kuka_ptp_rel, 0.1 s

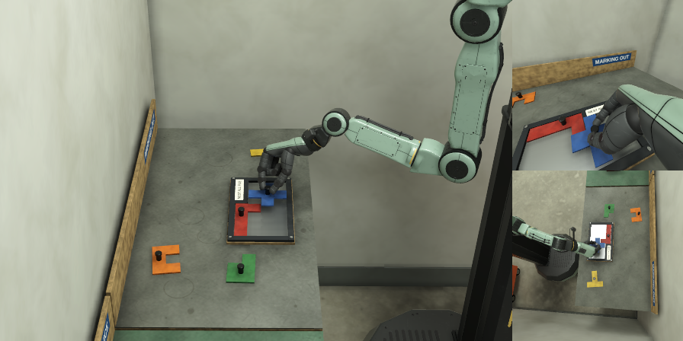R joints 21 -8 111 21 -59 26, 567 -63 59, 33 50 -80, 80 -60 -4, 5, tips 20 38 149, 22 71 150, 8 53 80, -13 49 72. Torso joints 739. Camera 586 1726 1344, 1 -82 -57, -100 -1 0

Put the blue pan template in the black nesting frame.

PTP_REL {A1 0.08, A2 0.07, A3 -0.43, A4 0.26, A5 0.27, A6 -0.32}
GRIP(0.0)
SET_ring({ring_x 0.0, ring_y 1.0, ring_z -0.9})
